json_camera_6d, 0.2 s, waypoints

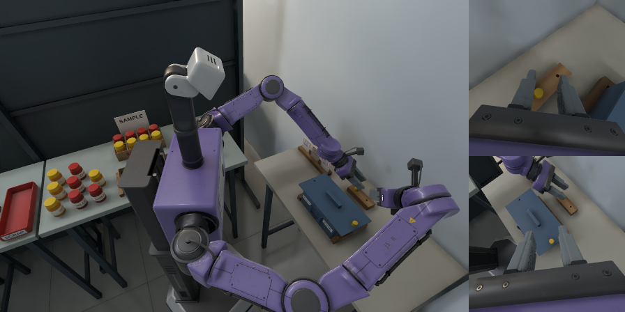R 433 113 748, 7 5 100, 100 2 -8, 38. L 530 112 1064, 71 68 16, -47 63 -62, 36. Base. Camera 934, -3 -71 -70
{"right": {"position": [0.433, 0.113, 0.748], "rotation": [0.028, -0.998, 0.052, 0.997, 0.024, -0.075], "gripper": 0.038}, "left": {"position": [0.530, 0.112, 1.064], "rotation": [0.525, -0.363, -0.770, -0.466, 0.634, -0.617], "gripper": 0.036}, "base": [0.000, 0.000, 0.000]}

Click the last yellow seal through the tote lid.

{"right": {"position": [0.432, 0.114, 0.747], "rotation": [0.028, -0.998, 0.051, 0.997, 0.024, -0.075], "gripper": 0.038}, "left": {"position": [0.534, 0.109, 1.071], "rotation": [0.531, -0.360, -0.767, -0.456, 0.641, -0.617], "gripper": 0.036}, "base": [0.000, 0.000, 0.000]}
